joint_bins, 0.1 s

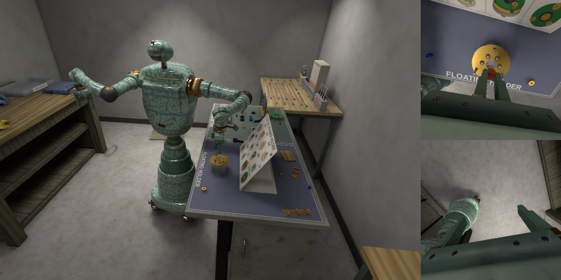R joints 92 -13 75 117 38 131 28, 321 -477 224, 0 0 -100, 0 -100 0, 110. L joints -38 85 42 109 122 -111 -23, 347 504 141, 0 0 -100, 97 26 0, 15. Torso joints 383. Base. Camera 1351 846 849, -79 -31 -52, -38 93 1

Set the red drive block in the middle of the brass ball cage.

128 128 128 128 128 128 128 255 128 128 128 128 128 128 128 1 128 128 128 128
